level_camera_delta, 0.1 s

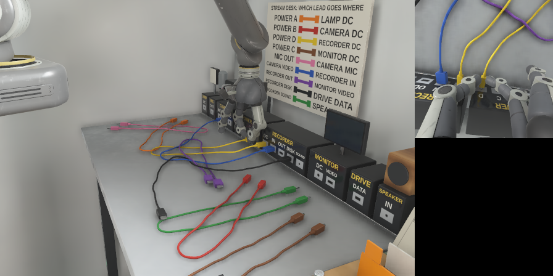R 120 356 1023, 2 100 1, -52 0 86, 7, tips 0 -17 175, 30 98 176, 0 13 177, -30 94 176. Base. Camera 1267, 0 34 94, 100 0 0

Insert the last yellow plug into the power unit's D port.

R505500502500500500493t500520491i500500500m500471485r500500500 B500500500
